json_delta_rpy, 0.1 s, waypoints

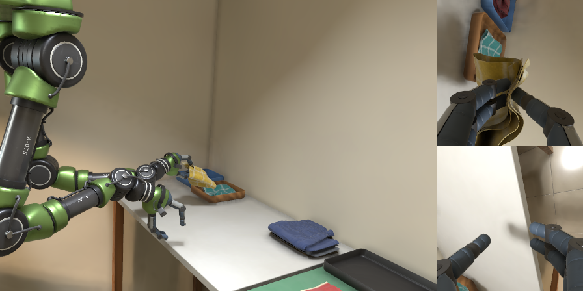R 442 -148 872, 50 0 -87, -85 16 -50, 50, tips 0 -34 146, 12 33 147, -12 33 147. L 681 165 960, 91 27 -31, 31 6 95, 0, tips 0 8 146, 12 -8 148, -12 -7 148. Base. Camera -96 -1167 1376, 55 81 -20, 83 -55 6

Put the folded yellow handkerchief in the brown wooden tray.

{"right": {"position": {"x": -0.3, "y": -1.0, "z": 0.0}, "rotation": {"roll": 0.1, "pitch": 0.1, "yaw": 0.0}, "grip": 0.41, "thumb": {"thumb_x": 0.0, "thumb_y": -0.1, "thumb_z": 0.0}, "index": {"index_x": 0.0, "index_y": 0.5, "index_z": -0.3}, "middle": {"middle_x": 0.0, "middle_y": -0.3, "middle_z": 0.0}}, "left": {"position": {"x": 38.7, "y": 22.4, "z": 0.0}, "rotation": {"roll": -0.4, "pitch": 0.4, "yaw": 0.0}, "thumb": {"thumb_x": 0.0, "thumb_y": -15.0, "thumb_z": -7.0}, "index": {"index_x": 0.0, "index_y": 12.5, "index_z": -5.9}, "middle": {"middle_x": 0.0, "middle_y": 12.4, "middle_z": -6.0}}, "base": {"forward": 0.2, "left": 0.2, "turn_left": 0.0}}
